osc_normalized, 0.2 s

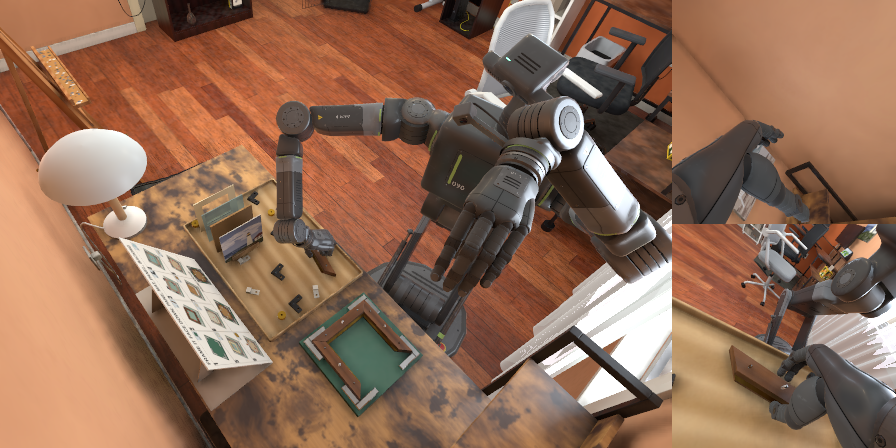R 291 -329 26, 1 0 -100, -89 47 0, 37, tips 15 21 124, 24 73 125, 7 73 125, -10 40 66, -21 39 60. L 569 38 710, 59 0 -81, -81 0 -59, 96, tips 15 12 123, 21 -106 124, 4 -106 125, -13 -107 122, -28 -104 102. Base. Camera 893 35 1145, -53 -27 -81, -56 82 8

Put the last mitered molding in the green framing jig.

[0.000, 0.000, 0.000, 0.000, 0.000, 0.000, 0.40, -0.001, 0.033, 0.000, 0.000, -0.032, 0.000, 0.000, -0.032, 0.000, 0.000, 0.000, 0.000, 0.000, 0.000, 0.000, 0.000, 0.000, 0.000, 0.000, 0.000, 0.000, -1.00, 0.000, 0.000, 0.000, 0.000, 0.000, 0.000, 0.000, 0.000, 0.000, 0.000, 0.000, 0.000, 0.000, 0.000, 0.000, 0.000, 0.000, 0.000]
